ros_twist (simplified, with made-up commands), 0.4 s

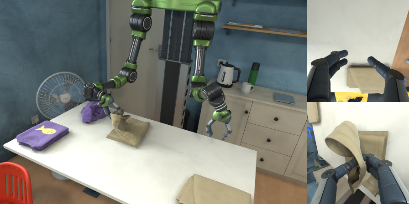R 518 -131 120, 2 63 -78, 17 -77 -61, 0, tips 0 -8 141, 12 8 145, -12 9 145. L 497 472 183, 0 0 -100, 9 100 0, 47, tips 0 32 146, 12 -32 147, -12 -32 147. Base. Camera 1528 537 798, -83 -35 -42, -42 90 7

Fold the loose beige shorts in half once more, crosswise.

right_twist: {linear: {x: 0.002, y: -0.013, z: -0.014}, angular: {x: 0.07, y: 0.00, z: -0.03}}
right_gripper: {position: 0.000}
right_thumb: {thumb_x: 0.000, thumb_y: 0.000, thumb_z: 0.000}
right_index: {index_x: 0.000, index_y: 0.000, index_z: 0.000}
right_middle: {middle_x: 0.000, middle_y: 0.000, middle_z: 0.000}
left_twist: {linear: {x: 0.000, y: 0.000, z: 0.000}, angular: {x: 0.00, y: 0.00, z: 0.00}}
left_gripper: {position: 0.047}
left_thumb: {thumb_x: 0.000, thumb_y: 0.000, thumb_z: 0.000}
left_index: {index_x: 0.000, index_y: 0.000, index_z: 0.000}
left_middle: {middle_x: 0.000, middle_y: 0.000, middle_z: 0.000}
cmd_vel: {linear: {x: 0.000, y: 0.000}, angular: {z: 0.000}}
